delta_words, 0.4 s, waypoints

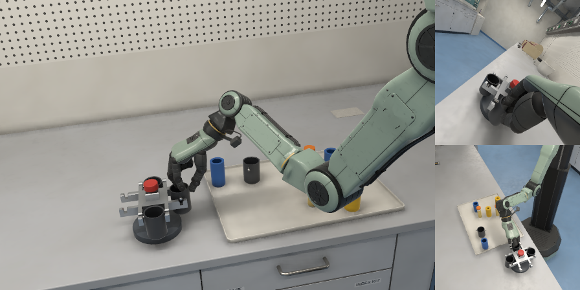R -129 661 1031, -12 99 -2, -98 -12 -13, 1, tips 20 45 148, 31 65 150, 9 66 149, -14 51 67. Base. Camera 1686, -3 46 89, 100 7 0

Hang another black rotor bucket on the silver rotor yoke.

R right 1 down 14 tipaway 0 close 1t503522492i497489496m497490495r500499501
